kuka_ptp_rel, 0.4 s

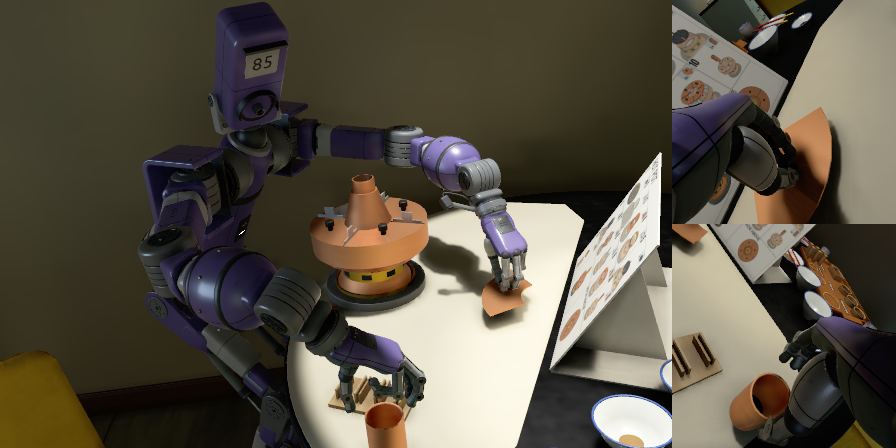R joints 121 64 -80 51 111 -67 -47, 610 -487 117, 0 0 -100, 87 49 0, 73, tips 15 3 124, 24 91 126, 6 91 125, -10 40 66. L joints 118 14 -84 57 84 -52 -3, 689 -24 62, 0 0 -100, -70 71 0, 13, tips 15 -34 124, 24 -62 125, 7 -62 125, -10 -40 59. Torso joints 294. Base. Camera 931 -1116 712, -45 80 -40, 89 43 -14

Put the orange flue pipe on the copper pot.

R: PTP_REL {A1 -0.08, A2 -0.11, A3 0.00, A4 -0.23, A5 0.06, A6 0.01, A7 -0.14}
R: GRIP(72.8)
L: PTP_REL {A1 6.54, A2 9.24, A3 1.79, A4 17.78, A5 3.65, A6 -7.61, A7 4.18}
L: GRIP(0.3)
L: SET_thumb({thumb_x 0.0, thumb_y -4.4, thumb_z -2.9})
L: SET_index({index_x -0.4, index_y 3.6, index_z -1.3})
L: SET_middle({middle_x -1.0, middle_y 2.7, middle_z -0.2})
L: SET_ring({ring_x 0.0, ring_y -1.0, ring_z -1.4})
